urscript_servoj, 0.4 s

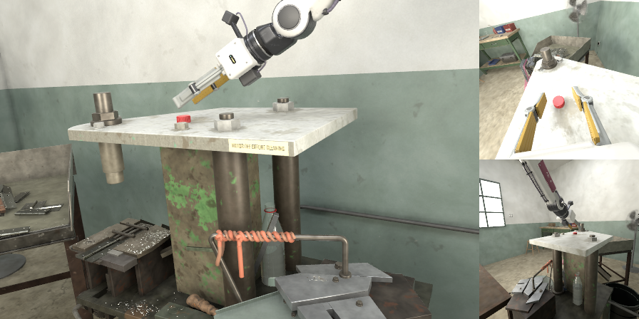R joints 36 37 97 1 -14 -1, 645 -462 479, 69 -52 -50, -59 -80 0, 62. Camera 738 384 547, -22 -94 -25, -97 24 -7
servoj([0.6346, 0.6541, 1.6885, 0.0153, -0.2471, -0.0172])
rq_move(146)

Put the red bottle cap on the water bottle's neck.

servoj([0.6280, 0.7183, 1.6750, -0.0174, -0.3011, 0.0118])
rq_move(167)
